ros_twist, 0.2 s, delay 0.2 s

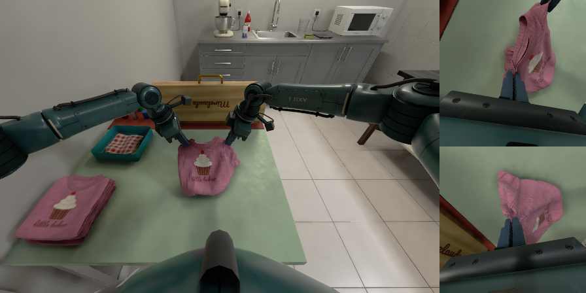R 573 -34 947, 13 35 -93, -99 5 -13, 4. L 564 121 947, 14 -35 -92, -96 -29 -4, 4. Base. Head 0 43. Camera 112 0 1349, 73 0 -68, 0 -100 0

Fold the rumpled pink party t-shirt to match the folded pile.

right_twist: {linear: {x: -0.001, y: -0.005, z: 0.115}, angular: {x: 0.00, y: -0.16, z: 0.03}}
right_gripper: {position: 0.004}
left_twist: {linear: {x: -0.003, y: 0.000, z: 0.115}, angular: {x: 0.04, y: -0.17, z: -0.11}}
left_gripper: {position: 0.003}
cmd_vel: {linear: {x: 0.000, y: 0.000}, angular: {z: 0.00}}
head: {pan: 0.00, tilt: 0.00}
